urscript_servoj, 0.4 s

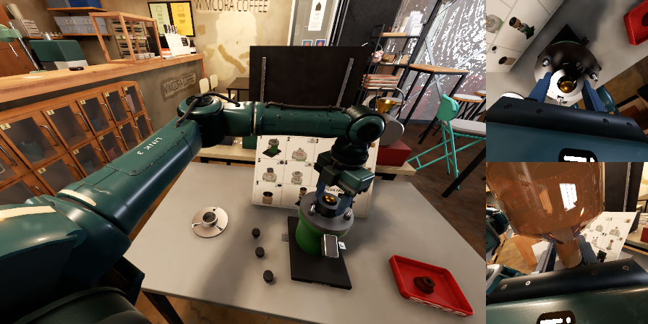R joints 94 76 -104 84 5 73 80, 478 -301 313, 17 98 1, 98 -17 0, 42. L joints 98 11 -94 79 98 -89 32, 486 -5 189, 0 0 -100, -59 -80 0, 57. Torso joints 341. Base. Head 29 35. Camera 107 42 526, 72 39 -57, 48 -88 0
servoj([1.6479, 1.3221, -1.8073, 1.4596, 0.0937, 1.2680, 1.3985]) # right
rq_move(158) # right
servoj([1.7110, 0.1877, -1.6356, 1.3804, 1.7145, -1.5554, 0.5523]) # left
rq_move(123) # left
set_torso([0.341])
set_base([0.000, 0.000, 0.0000])
set_head([0.5008, 0.6059])

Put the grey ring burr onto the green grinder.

servoj([1.6473, 1.3217, -1.8070, 1.4590, 0.0952, 1.2685, 1.3978]) # right
rq_move(181) # right
servoj([1.6945, 0.1891, -1.6427, 1.3866, 1.7001, -1.5425, 0.5561]) # left
rq_move(144) # left
set_base([0.000, 0.000, 0.0001])
set_head([0.4993, 0.6048])
